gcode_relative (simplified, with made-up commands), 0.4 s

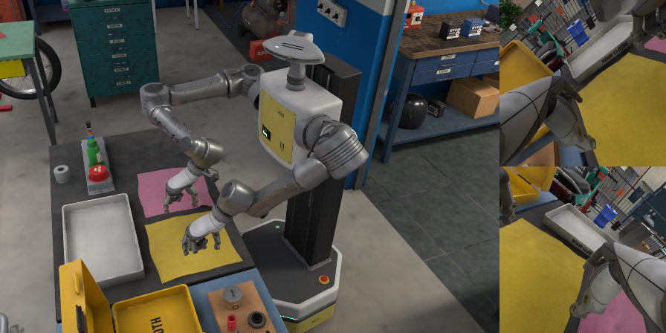R 535 57 74, -1 -1 -100, 98 -20 -1, 53, tips 11 4 134, 16 99 136, 6 47 80, -11 44 71. L 554 254 72, -1 -1 -100, -98 21 1, 54, tips 11 -3 134, 16 -98 136, 6 -47 81, -11 -43 72. Base. Camera 930 1114 1108, -42 -67 -61, -86 51 3

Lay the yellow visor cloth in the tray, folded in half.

T1 G91 G1 X-0.2 Y3.6 Z-0.3 A0.1 B0.0 C0.3 S52.6
T2 G91 G1 X0.0 Y-0.3 Z0.1 A0.0 B0.0 C0.0 S53.3
